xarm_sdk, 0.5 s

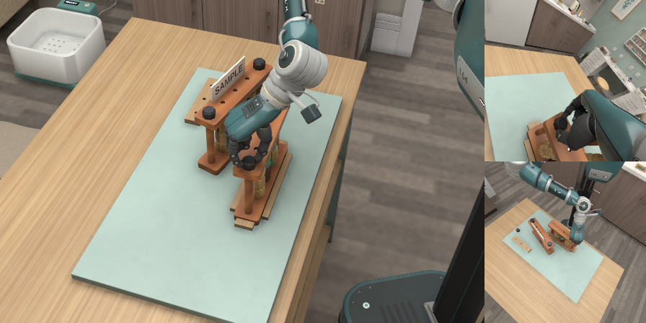R 497 -55 191, 0 0 -100, 100 10 0, 13, tips 14 26 125, 16 63 126, 7 45 69, -10 42 61, -22 41 56. Base. Camera 671 771 1064, -13 -68 -72, -98 20 0
arm.set_servo_cartesian([497.2, -55.3, 191.3, -179.9, -0.1, 95.7])
arm.set_gripper_position(117)
arm.move_thumb(13.6, 25.6, 124.6)
arm.move_index(15.5, 63.0, 125.7)
arm.move_middle(6.6, 44.5, 69.3)
arm.move_ring(-9.9, 42.4, 61.5)
arm.move_little(-21.7, 40.8, 56.0)
base.move(0.0, 0.0, 0.0)

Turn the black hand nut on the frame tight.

arm.set_servo_cartesian([497.1, -54.9, 192.0, -179.8, -0.1, 95.6])
arm.set_gripper_position(132)
arm.move_thumb(0.5, 26.2, 124.7)
arm.move_index(28.8, 63.7, 125.7)
arm.move_middle(6.6, 44.5, 68.5)
arm.move_little(-21.1, 40.8, 55.2)
